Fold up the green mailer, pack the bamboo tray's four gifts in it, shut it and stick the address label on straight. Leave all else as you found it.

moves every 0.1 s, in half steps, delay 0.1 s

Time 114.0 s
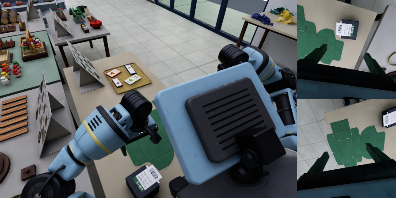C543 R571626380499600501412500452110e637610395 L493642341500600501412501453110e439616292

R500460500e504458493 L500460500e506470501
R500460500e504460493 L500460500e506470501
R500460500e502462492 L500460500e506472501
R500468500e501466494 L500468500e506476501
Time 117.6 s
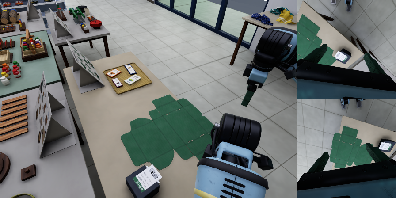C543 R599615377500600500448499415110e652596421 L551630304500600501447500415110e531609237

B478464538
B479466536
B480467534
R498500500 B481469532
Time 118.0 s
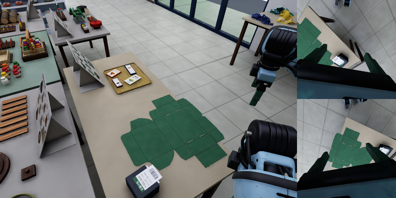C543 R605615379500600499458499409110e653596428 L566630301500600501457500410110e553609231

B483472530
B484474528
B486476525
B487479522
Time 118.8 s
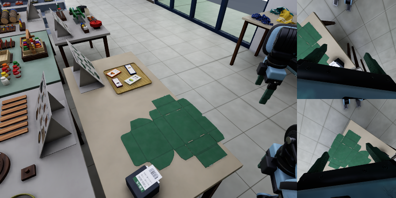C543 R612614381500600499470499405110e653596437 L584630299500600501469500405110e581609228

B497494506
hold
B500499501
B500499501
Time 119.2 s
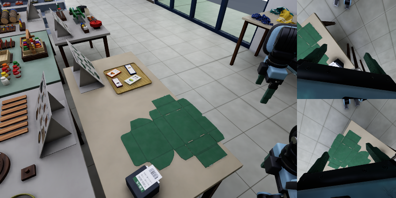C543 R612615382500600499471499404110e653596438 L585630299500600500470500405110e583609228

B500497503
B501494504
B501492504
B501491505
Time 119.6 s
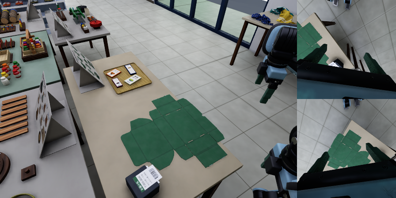C543 R612614383500600499472499404110e652596439 L586630300500600501471500404110e584609229

B501490506
B501488508
B502486509
B502485509
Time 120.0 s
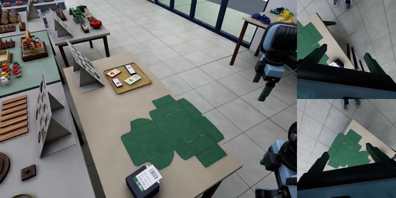C543 R612614386500600500475500403110e649596444 L587630302500600501473500404110e587609232

B502483510
B502482511
B503481512
B503479513
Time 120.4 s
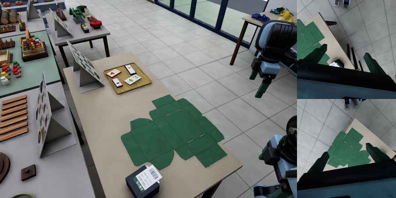C543 R610614391500600499478499403110e646596450 L588630307500600500477500403110e591609236

B503478514
B503476515
B503475515
B504474516
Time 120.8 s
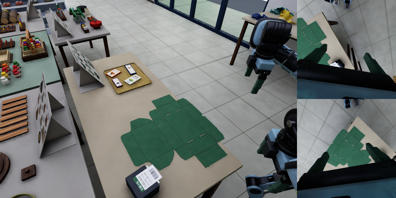C543 R608614398500600499482499402110e642596458 L590630312500600501481500402110e596609242

B504473517
B504471518
B504470518
B504469519
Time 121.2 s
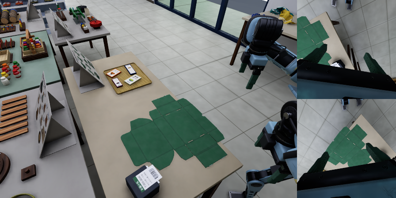C543 R605614406500600499487499401110e636596468 L592630319500600500486500401110e601609250

B505468520
B505467520
B505467520
B505465522
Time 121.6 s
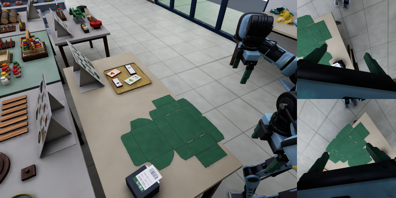C543 R602615414500600499494499400110e628596478 L593630328500600500492500400110e607609259

B505464522
B505464522
B505464523
B505462524
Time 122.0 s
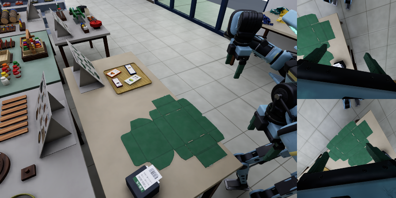C543 R597614424500600499501499400110e619596489 L595630337500600500499500400110e613609269

B506462524
B506461524
B506460524
B505460524
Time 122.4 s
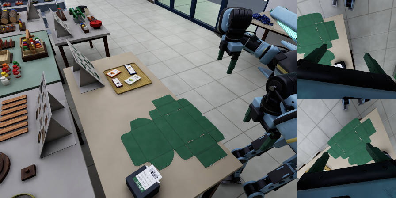C543 R591614434500600499508499400110e608596500 L595630347500600500507500400110e618609280

B506460525
B506460525
B506460525
B506459525
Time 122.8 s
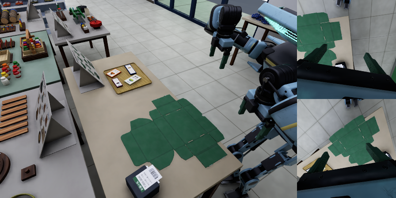C543 R584614443500600499515499401110e596596511 L595630357500600500514500401110e623609292

B506460525
B506459525
B506459525
B506460525
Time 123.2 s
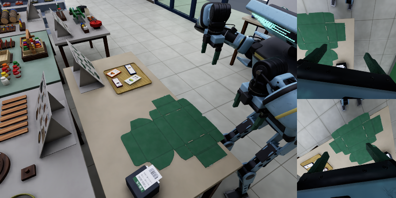C543 R577614453500600499523499403110e583596521 L594630367499600500522500402110e627609305

B506460525
B505460525
B505461524
B506461524
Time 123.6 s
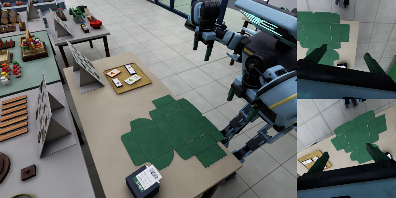C543 R569614461500600499530499405110e570596530 L593630377499600500529500404110e630609318

B506461524
B506462524
B505463523
B505463523
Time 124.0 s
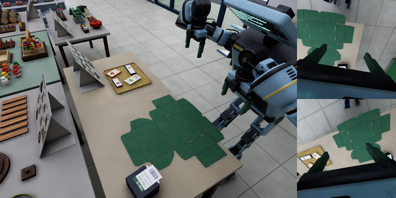C543 R560615468500600499537499407110e556596537 L590630386500600500536500407110e632609330

B505463522
B505464522
B505466521
B505466521
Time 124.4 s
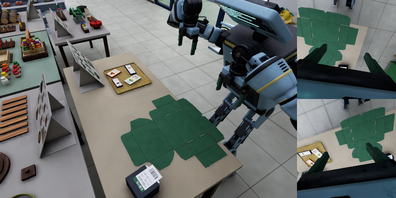C543 R553615474500600499543499410110e546596542 L588630394499600500542500409110e633609339

B505467520
B505468520
B504469519
B504471519
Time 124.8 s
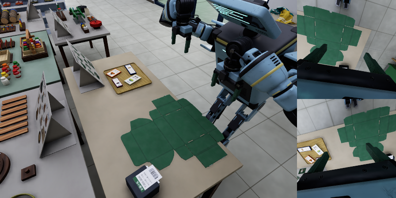C543 R544615480500600499549499413110e531596548 L584630403499600500548500412110e633609352

B504472518
B504472517
B503473516
B503475515
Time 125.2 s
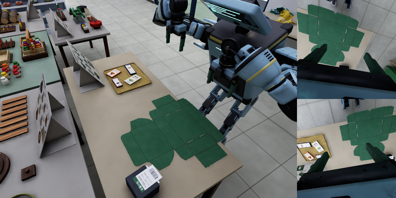C543 R538614484500600500553499415110e523596550 L582630408499600500552500415110e633609359

B503477514
B503478514
B503479513
B503481512
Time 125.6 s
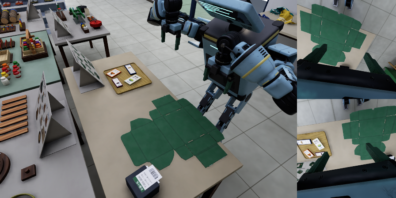C543 R531614487500600500557499418110e512596553 L579630414499600500556500417110e632609368

B503482511
B502483510
B502485509
B502487508
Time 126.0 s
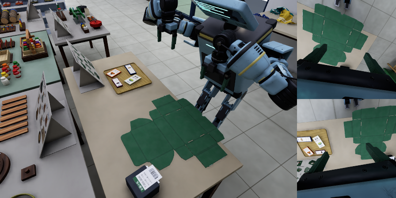C543 R527615489500600499559499420110e506596555 L576630418499600500559500419110e631609374

B501488508
B501490507
B501492505
B501493504
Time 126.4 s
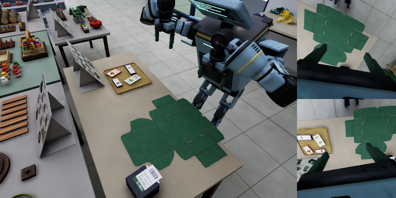C543 R524614491500600499561499421110e502596556 L575630420499600500560500420110e631609377

B501494503
B501496502
B500498501
hold
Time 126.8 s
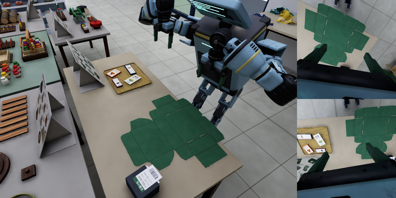C543 R523615491500600499562499421110e500596556 L574630421500600500561500421110e631609378

hold
hold
hold
hold
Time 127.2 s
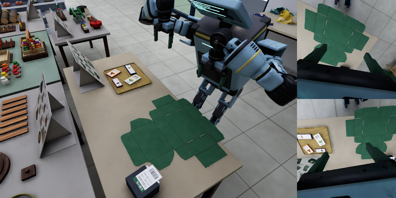C543 R523614491500600499562499421110e500596556 L575630421499600500561500421110e631609378

hold
R505502497499502498500
R508504494499504496500
R512508493498506491500
R517510490499510487500
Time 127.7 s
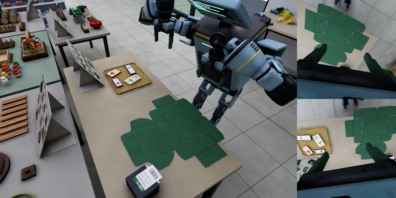C543 R524615490503600499560497420110e500597556 L575630421499600500561500421110e631609378

R522512487497514485500
R526514484498516483500e499506498
R533514483499518479500e500502502
R538514480498520475500
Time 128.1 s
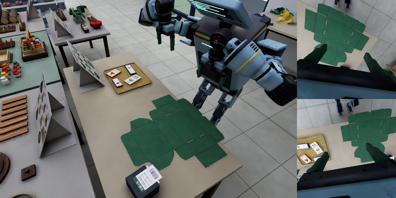C543 R529618487515599497550490414110e499598555 L575630421500600500561500421110e631609378

R540514477498524473500
R545512476501528469500e496512499
R549510475504532464500e497514497
R552506473507536461500e497514497
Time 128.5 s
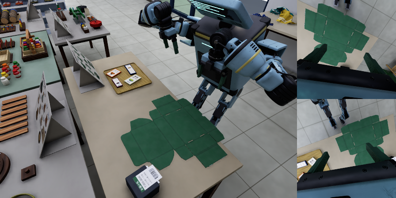C543 R539621482535593492529481406110e499601554 L575630421499600500561500421110e631608378

R554504472510538457500e497514495
R554500470515540454500
R555494468520544451500
R552488463525546448500
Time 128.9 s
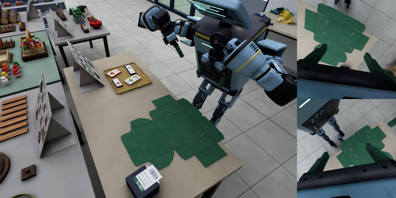C543 R551621476560579487494488401110e498605553 L575630421500600500561500421110e631609378

R548484462529546445500e497518495
R543480459535548440500e497522497
R535476455539550437500e496526499
R527476449546550435500e496526499
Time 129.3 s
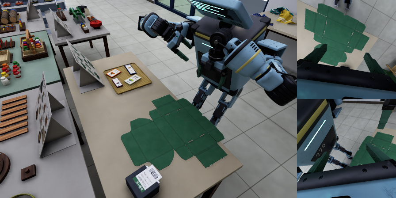C543 R561617467582552477461522411110e497610552 L575630421499600500561500421110e631609378

R515474444551550434500e497526495
R506476442556548429500e497528497
R494480437559548426500e498526500
R481486432563546425500
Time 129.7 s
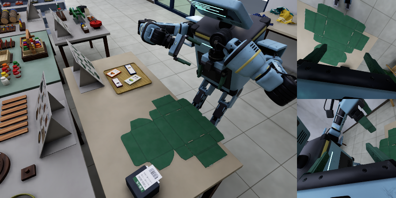C543 R563612454589520459459575448110e496615551 L575630421500600500561500421110e631609378

R471494430566546419500
R460508427569546416500
R449518428570544414500
R442532431568544411500
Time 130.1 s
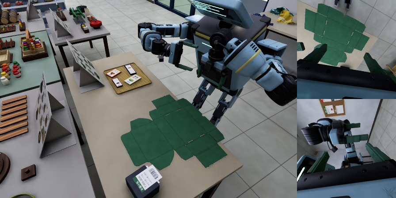C543 R556612438574496433508600503110e496620550 L575630421500600500561500421110e631608378

R440546434568544413500
R440560441565542415500
R442570449563544418500
R448578461561544424500
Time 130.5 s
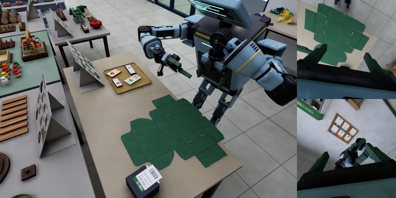C543 R543623424545497411571561534110e497626548 L575630421499600500561500421110e631608378

R455580471558542429500e502508484
R465584482554542435500e502506482
R473586492553542441500
R483586504551540448500
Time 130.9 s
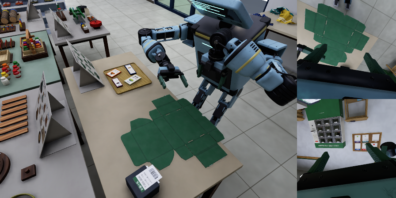C543 R534642419519521404598502520110e497628544 L575630421500600500561500421110e631608378

R490582514550538454500
R499578522549536460500
R505572530549534466500
R512564538548532472500
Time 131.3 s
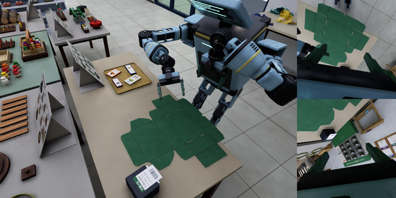C543 R533659423505552415593467485110e498629539 L575630421500600500561500421110e631608378

R515556543545530476500
R518552547544528480500
R519544552543524485500
R520536554540522489500
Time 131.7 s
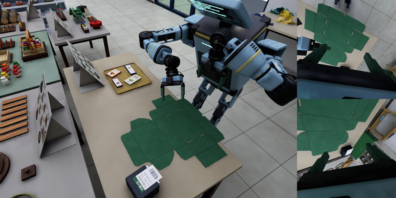C543 R536672432499577436580463453110e499628535 L575630421500600500561500421110e631608378

R520530554537520490500e505498481
R518524554537518492500e505502481
R517518551534516496500e507500481
R515514549531514497500e506496483
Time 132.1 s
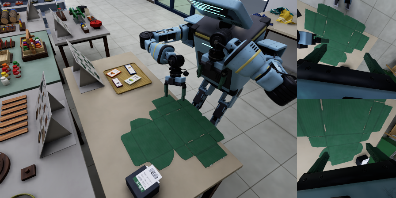C543 R540678444497592461569474433110e500627531 L575630421500600500561500421110e631609378

R516510547529512499500e503496486
R512508544527510500500e503498486
R509502539522508501500e503496488
R509502533518508500500e505498489
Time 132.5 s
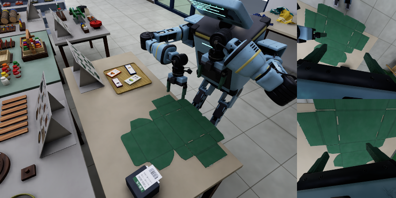C543 R543680455495598481563488423110e501626528 L575630421499600500561500421110e631609378

R508500529516506500500e504498493
R505500524514504501500e504498493
R502500517510502502500
R502500511506502501500
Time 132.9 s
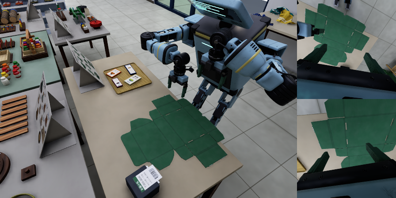C543 R544680461493599492560498420110e502626527 L575630421499600500561500421110e631609378

R503498507504502501500
hold
R500500500
hold
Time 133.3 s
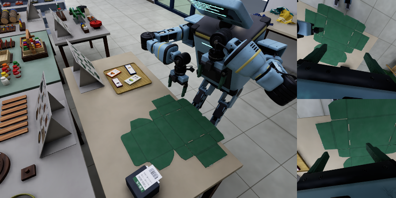C543 R545680462493600495559500419110e502626526 L575630421499600500561500421110e631608378

hold
L499538487500500502478e525502491
L500576475497502503460e549500485
L503592468497502503461e555496486
L502590467497502503460e542510489
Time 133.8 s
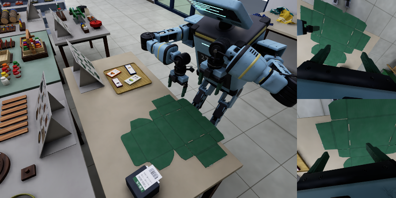C543 R545680462493600495559500419110e502626526 L574643416498600498560500420076e639608376

L501590469497500503468
L499590471497500503460
L499588469497502503500
L501590469497502503467
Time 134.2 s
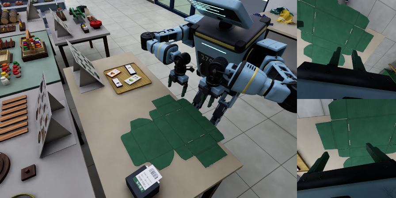C543 R545680462493600495559500419110e502626526 L574663409495600496560500420022e644617374

L501588469497500503500
L501582471497500503500
L500552484
L499518494500500502500
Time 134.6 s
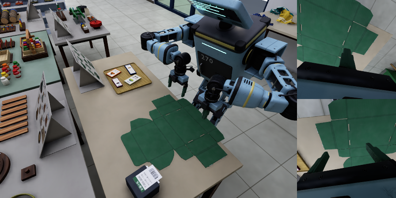C543 R545680462493600495559500419110e502626526 L574680404494600495559500419000e648625374

hold
hold
R500520492500500498477 L495526505500502500500e494504501
R501540486500502498460 L488554507500504500500
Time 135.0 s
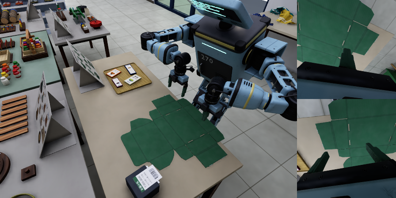C543 R545681461493600495559500419105e502627526 L574682404493600495559500419000e648626374

R500548484500502500460 L484568507500504500500
R500546482500502500460 L486566507500504500500
R502544484500504500467 L488564507500504500500
R502546484500502500460 L488564507
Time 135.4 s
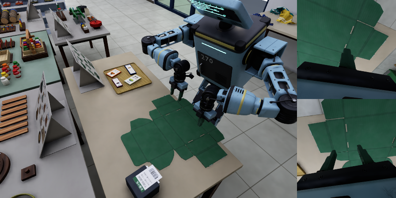C543 R545691457493600496557500418047e504633523 L571697406493600495556500417000e644632375

R502548484498502500473 L490564506500502502500
R500550484498502500467 L495566505e490524506
R502562484500502500500 L498566501
R502576484500502500500e515536487 L498562500
